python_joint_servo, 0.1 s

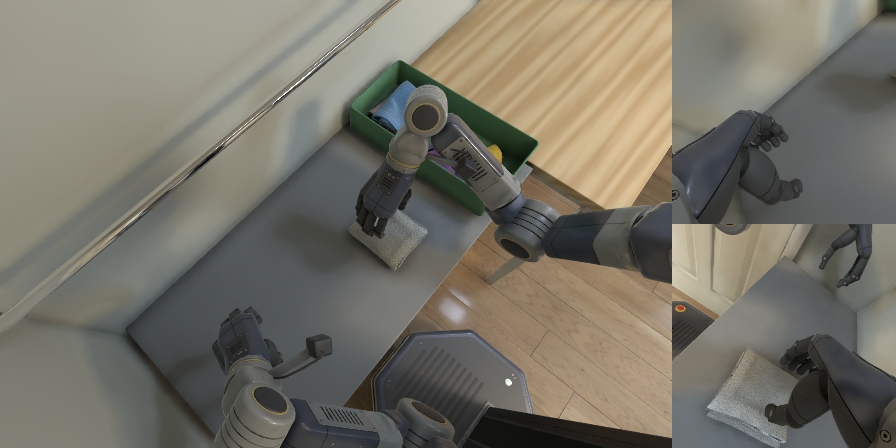R joints 11 36 -16 86 47 -115 -64, 451 -116 97, -8 -9 -99, -2 100 -9, 58, tips 15 11 124, 21 83 126, 4 83 125, -13 83 122, -28 86 109. L joints -21 24 40 115 7 -104 -25, 461 215 130, -2 -10 -99, -98 18 0, 56, tips 14 -12 124, 21 -82 125, 4 -82 125, -13 -83 122, -28 -85 110. Torso joints 559. Camera 315 171 775, 28 -28 -92, -74 -67 -3
right.servo_j([0.192, 0.623, -0.281, 1.503, 0.814, -2.013, -1.123])
right.gripper.move(0.058)
right.move_thumb(0.015, 0.011, 0.124)
right.move_index(0.021, 0.083, 0.126)
right.move_middle(0.004, 0.083, 0.125)
right.move_ring(-0.013, 0.083, 0.122)
right.move_little(-0.028, 0.086, 0.109)
left.servo_j([-0.374, 0.423, 0.698, 2.010, 0.120, -1.809, -0.434])
left.gripper.move(0.056)
left.move_thumb(0.014, -0.012, 0.124)
left.move_index(0.021, -0.082, 0.125)
left.move_middle(0.004, -0.082, 0.125)
left.move_ring(-0.013, -0.083, 0.122)
left.move_little(-0.028, -0.085, 0.110)
torso.move(0.559)

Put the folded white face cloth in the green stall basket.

right.servo_j([0.189, 0.621, -0.282, 1.499, 0.813, -2.008, -1.124])
right.move_thumb(0.015, 0.010, 0.124)
right.move_index(0.021, 0.084, 0.126)
right.move_middle(0.004, 0.084, 0.125)
left.move_thumb(0.015, -0.011, 0.124)
